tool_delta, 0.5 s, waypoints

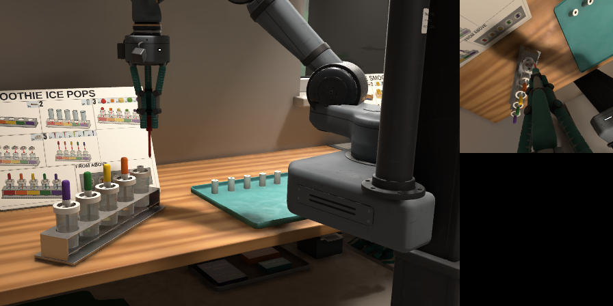R -183 233 1293, 1 100 -1, 78 0 62, 13. Base. Camera 445, 0 23 97, 100 -2 0

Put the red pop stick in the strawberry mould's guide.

R501476501501500500495 B500500500
